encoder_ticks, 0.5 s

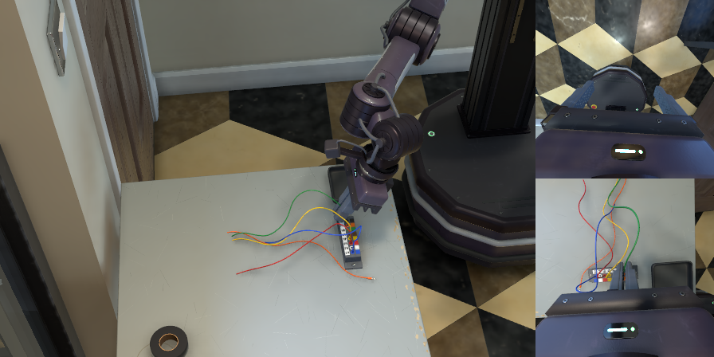R joints 50 31 11 51 -64 -101 123, 586 -563 815, 0 -41 -91, -100 0 0, 3. L joints 6 -6 -40 106 -1 -115 42, 373 -40 729, 0 0 -100, 0 -100 0, 110. Torso joints 597. Camera 1498 -744 2027, -64 4 -77, 9 100 -3
2614,2405,2168,2633,1315,902,3445,3,2119,1979,1588,3259,2032,739,2527,110,597

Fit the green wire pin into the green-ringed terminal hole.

2637,2406,2113,2601,1355,930,3440,4,2119,1979,1587,3259,2032,739,2528,110,597
